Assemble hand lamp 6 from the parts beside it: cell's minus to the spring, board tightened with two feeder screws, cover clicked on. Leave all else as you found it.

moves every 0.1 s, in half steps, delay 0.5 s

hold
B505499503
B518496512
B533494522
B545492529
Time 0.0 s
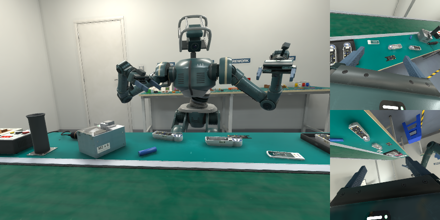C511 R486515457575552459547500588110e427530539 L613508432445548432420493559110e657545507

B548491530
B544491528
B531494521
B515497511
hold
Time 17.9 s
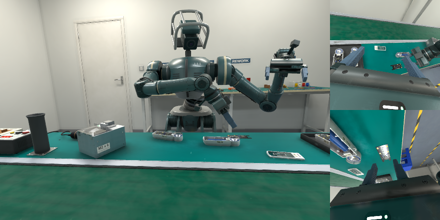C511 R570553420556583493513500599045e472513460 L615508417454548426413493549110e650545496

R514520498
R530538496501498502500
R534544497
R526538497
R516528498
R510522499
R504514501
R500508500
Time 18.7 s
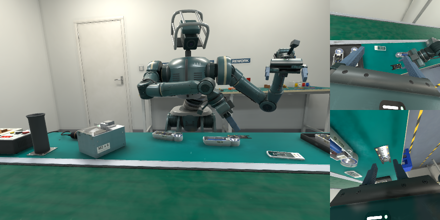C511 R574558420555583493512500599045e476515460 L615508417454548426413493549110e650545496

R499504498
hold
hold
R500502500502500499494
hold
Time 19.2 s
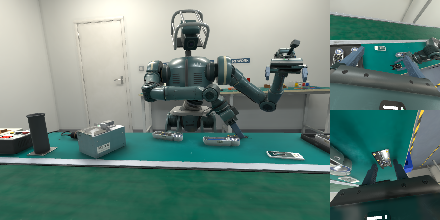C511 R577565420555583493512500599045e481518461 L615508417454548426413493549110e650545496

hold
R501502502500500500494
hold
R500502500500500500494
hold
R500502500501500502494
hold
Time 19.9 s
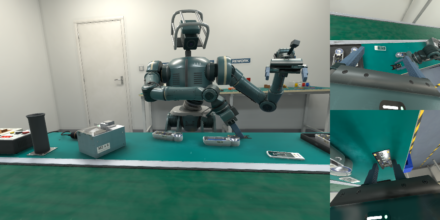C511 R577565419555583493512500599036e481519461 L615508417454548426413493549110e650545496

hold
R500472500
R496440499
R474428489
R447438480500502500500
R421464470501502502500
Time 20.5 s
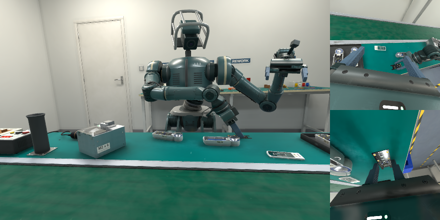C511 R577565419555583493512500599035e481518461 L615508417454548426413493549110e650545496

R407488466501502504500
R402498461501504504500
R400500461501504504500
R401504463501504504500
R407506466502504506500
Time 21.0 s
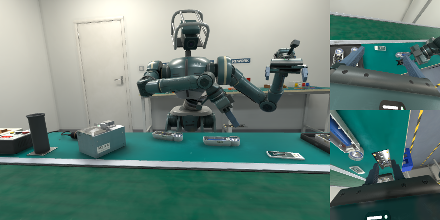C511 R569550416555583493513500599035e476512459 L615508417454548426413493549110e650545496

R442514477
R475520490
R496518499
R500506500
hold
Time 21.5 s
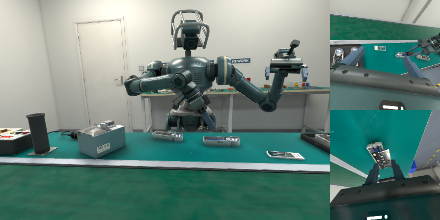C511 R540551405551586492517500599035e458511462 L615508417454548426413493549110e650545496

R500500500
hold
hold
hold
R516502498500502500500
R533504493
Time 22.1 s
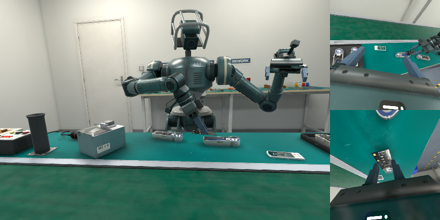C511 R537554404550586492517500599035e456512462 L615508417454548426413493549110e650545496

R547508491
R547510491498500501500
R532512495
R516512498
R506512498
R504510499
hold
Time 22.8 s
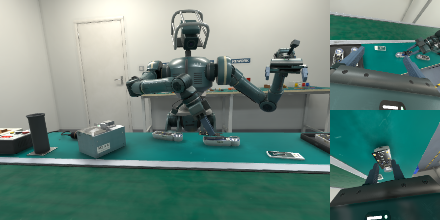C511 R544555403550586491518500598035e462512461 L615508417454548426413493549110e650545496

hold
hold
R499502498
R501504498
R504506499
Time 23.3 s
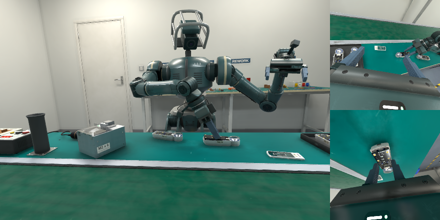C511 R548558402550586491518500598035e467513460 L615508417454548426413493549110e650545496

R504504499
hold
R502500499500500500510
hold
hold
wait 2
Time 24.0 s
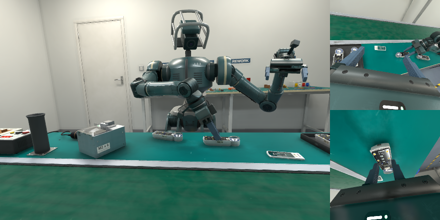C511 R548559402550586491518500598035e468513460 L615508417454548426413493549110e650545496

hold
R499496502
R500492506
R501494512
R503498518
R502504516
R503508510
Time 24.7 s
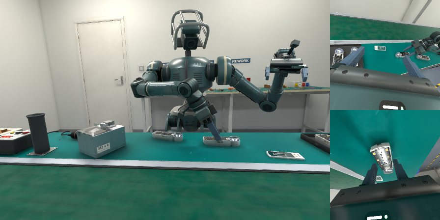C511 R548559402550586491518500598045e468513460 L615508417454548426413493549110e650545496

R501508504
R501506502
hold
R501504502
R499504504
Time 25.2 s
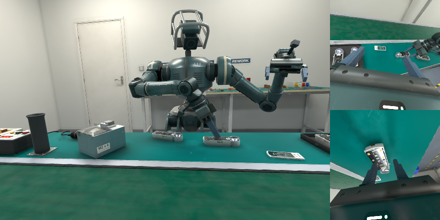C511 R549558405550586491518500598045e465514461 L615508417454548426413493549110e650545496

hold
R499506504
R501508502
hold
hold
hold
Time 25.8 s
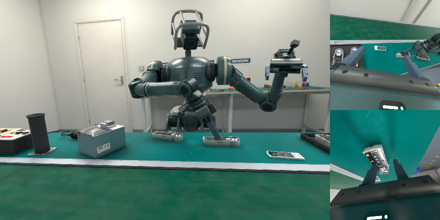C511 R549559406550586490518501598045e465514461 L615508417454548426413493549110e650545496

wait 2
R500468500
R500432500500500500515
R500404500
R492398502
R467412507501500498500
R435436514500500494500
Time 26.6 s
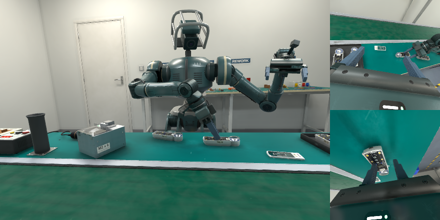C511 R549559406549586491518500598045e465513461 L615508417454548426413493549110e650545496

R411466516499500490500
R398490520499500490500
R394502523499500490500
R394500523497500490500
R394500521497498490500
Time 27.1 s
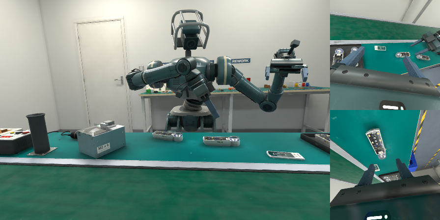C511 R544535407551586490518500598060e457502461 L615508417454548426413493549110e650545496

R392500522499498490500
R392500522499500490500
R392500524500500492500
R394500523500500492500
R392500522499500490500
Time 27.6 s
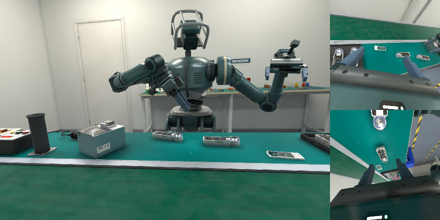C511 R516532413558580488518501598060e432508474 L615508417454548426413493549110e650545496

R392500522499498490500
R394500521499498490500
R392500522499500490500
R392500522497500490500
R392498522497500490500
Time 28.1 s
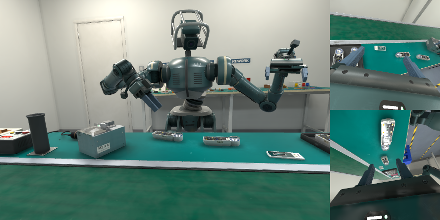C511 R486532419566574487518500598060e416511492 L615508417454548426413493549110e650545496

R392498524499500490500
R392498524499500490500
R394500521500500492500
R394500521498500492500
R396504521497500490500
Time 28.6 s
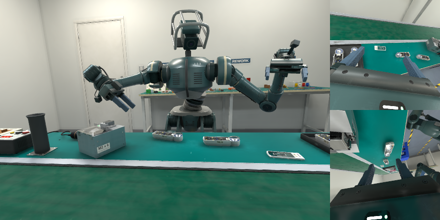C511 R457532425573567487518501598060e409511506 L615508417454548426413493549110e650545496

R414532518498500492500
R439558511499500496500
R468566505501500498500
R492556502
R500534500
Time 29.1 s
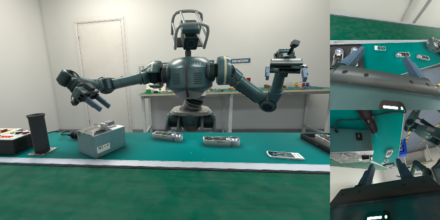C511 R427532431579560485518500598060e407510509 L615508417454548426413493549110e650545496

R500512500501500502500
hold
hold
hold
hold
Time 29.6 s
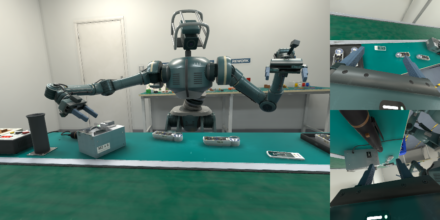C511 R416546433581557485518500598060e409514506 L615508417454548426413493549110e650545496

hold
R493516496
R485532490500498500500
R482544486
R482550486498498501500
R489548491
R498540494
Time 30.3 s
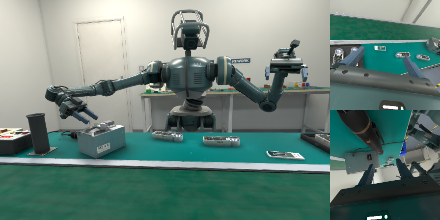C511 R415546433581557485518500598060e410514505 L615508417454548426413493549110e650545496

R501530498
R504520499
R504516499
R504514499
hold
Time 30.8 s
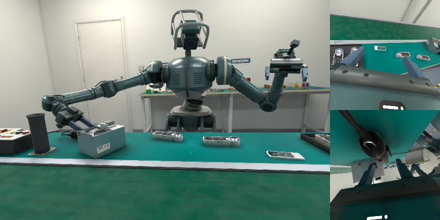C511 R412558430581557486516501599060e417515492 L615508417454548426413493549110e650545496

R502502499
hold
R500500500502500499462
hold
R500500500500500500500
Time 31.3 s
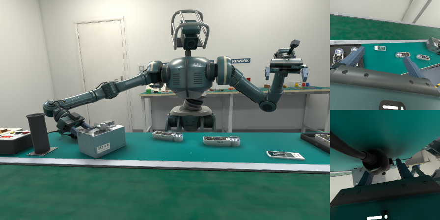C511 R413564430581557486516501599060e418517491 L615508417454548426413493549110e650545496

hold
hold
hold
hold
hold
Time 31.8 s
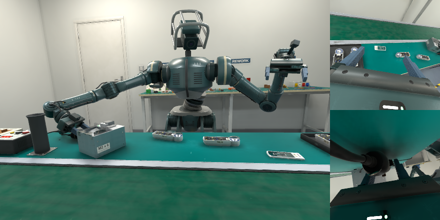C511 R413564430581557487516500599044e419517491 L615508417454548426413493549110e650545496

hold
hold
hold
hold
hold
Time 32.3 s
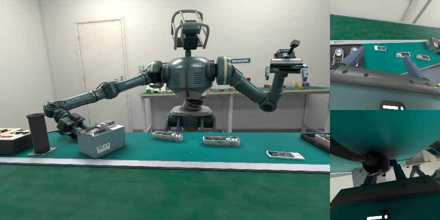C511 R413564429581557486516500599040e419517491 L615508417454548426413493549110e650545496

hold
hold
hold
hold
hold
